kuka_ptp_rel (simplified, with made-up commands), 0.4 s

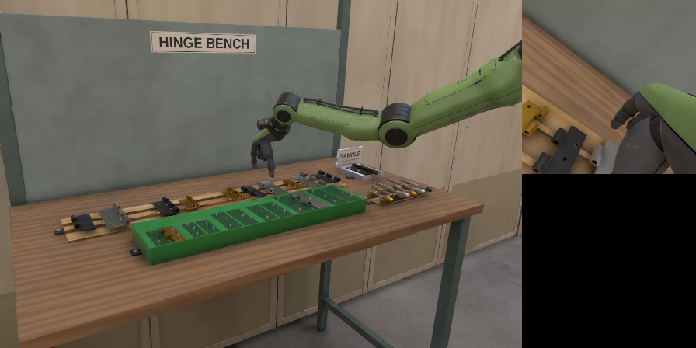R joints 43 39 53 -75 46, 578 -600 83, -2 -2 -100, 37 -93 1, 58, tips 15 -3 124, 15 96 125, 6 43 74, -10 40 66. Torso joints 742. Base. Camera 771 579 431, -15 -94 -29, -99 15 2

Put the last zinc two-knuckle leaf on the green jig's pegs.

PTP_REL {A1 0.15, A2 -0.09, A3 -0.27, A4 0.17, A5 -0.06}
GRIP(57.7)
SET_base({forward 4.8, left 0.0, turn_left -0.80})
